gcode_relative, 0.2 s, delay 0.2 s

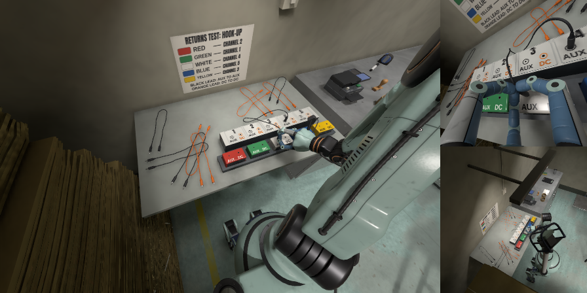R 341 -190 970, 82 34 -47, -23 -55 -80, 0, tips 0 -3 133, 11 6 133, -7 5 132. Base. Camera 39 188 1503, 51 -17 -85, -31 -95 0

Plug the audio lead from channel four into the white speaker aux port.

G91 G1 X0.0 Y0.0 Z0.0 A0.0 B0.0 C0.0 S0.0
